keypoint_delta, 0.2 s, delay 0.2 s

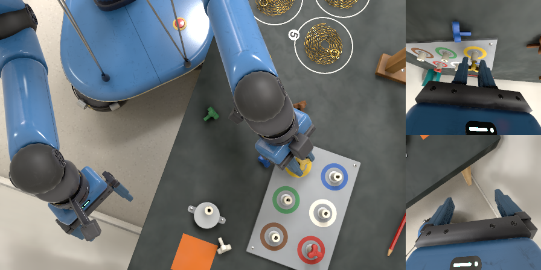R -184 804 -60, 26 89 -36, -68 -9 -72, 94. L 191 768 40, 46 80 -39, 63 1 77, 26. Camera 1608, 1 99 12, 100 -1 0

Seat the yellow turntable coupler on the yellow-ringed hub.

R500500500 L501507499492503496504503511
